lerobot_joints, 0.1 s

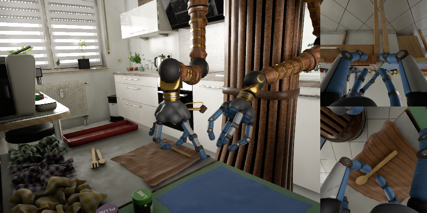R joints -48 9 17 91 -3 -99 31, 528 47 775, -1 0 -100, 100 -1 -1, 25, tips 0 -22 163, 145 0 158, 0 23 163, -146 0 157. L joints -8 -44 -10 121 -28 -36 -16, 386 156 789, 70 0 -71, -50 71 -49, 56, tips 0 38 179, 38 0 179, 0 -38 179, -37 0 179. Torso joints 493. Base. Camera 1007 630 1100, -58 -79 -22, -80 60 -5
{"right_j1.pos": -47.7, "right_j2.pos": 9.0, "right_j3.pos": 17.2, "right_j4.pos": 90.8, "right_j5.pos": -2.7, "right_j6.pos": -99.1, "right_j7.pos": 30.7, "right_grip.pos": 13, "right_thumb_x.pos": 0.0, "right_thumb_y.pos": -22.4, "right_thumb_z.pos": 163.0, "right_index_x.pos": 145.2, "right_index_y.pos": -0.1, "right_index_z.pos": 157.7, "right_middle_x.pos": 0.2, "right_middle_y.pos": 22.7, "right_middle_z.pos": 163.0, "right_ring_x.pos": -146.3, "right_ring_y.pos": -0.1, "right_ring_z.pos": 157.3, "left_j1.pos": -8.1, "left_j2.pos": -43.7, "left_j3.pos": -10.4, "left_j4.pos": 120.9, "left_j5.pos": -28.5, "left_j6.pos": -35.8, "left_j7.pos": -16.0, "left_grip.pos": 29, "left_thumb_x.pos": 0.0, "left_thumb_y.pos": 37.7, "left_thumb_z.pos": 179.1, "left_index_x.pos": 37.8, "left_index_y.pos": 0.0, "left_index_z.pos": 179.2, "left_middle_x.pos": 0.1, "left_middle_y.pos": -37.8, "left_middle_z.pos": 179.1, "left_ring_x.pos": -37.3, "left_ring_y.pos": 0.1, "left_ring_z.pos": 179.1, "t1.pos": 492.9, "forward.pos": 0.0, "left.pos": 0.0, "turn_left.pos": 0.0}

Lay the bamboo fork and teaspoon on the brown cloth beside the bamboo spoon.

{"right_j1.pos": -47.6, "right_j2.pos": 9.0, "right_j3.pos": 17.2, "right_j4.pos": 91.4, "right_j5.pos": -2.7, "right_j6.pos": -99.7, "right_j7.pos": 30.6, "right_grip.pos": 13, "right_thumb_x.pos": 0.0, "right_thumb_y.pos": -22.4, "right_thumb_z.pos": 163.3, "right_index_x.pos": 145.5, "right_index_y.pos": -0.2, "right_index_z.pos": 157.5, "right_middle_x.pos": 0.2, "right_middle_y.pos": 22.9, "right_middle_z.pos": 163.3, "right_ring_x.pos": -146.4, "right_ring_y.pos": -0.1, "right_ring_z.pos": 157.6, "left_j1.pos": -8.1, "left_j2.pos": -43.7, "left_j3.pos": -10.4, "left_j4.pos": 120.9, "left_j5.pos": -28.5, "left_j6.pos": -35.8, "left_j7.pos": -16.0, "left_grip.pos": 29, "left_thumb_x.pos": 0.0, "left_thumb_y.pos": 37.8, "left_thumb_z.pos": 179.1, "left_index_x.pos": 37.8, "left_index_y.pos": 0.0, "left_index_z.pos": 179.1, "left_middle_x.pos": -0.7, "left_middle_y.pos": -37.6, "left_middle_z.pos": 179.0, "left_ring_x.pos": -37.6, "left_ring_y.pos": 0.0, "left_ring_z.pos": 179.3, "t1.pos": 492.9, "forward.pos": -0.1, "left.pos": 0.0, "turn_left.pos": 0.0}
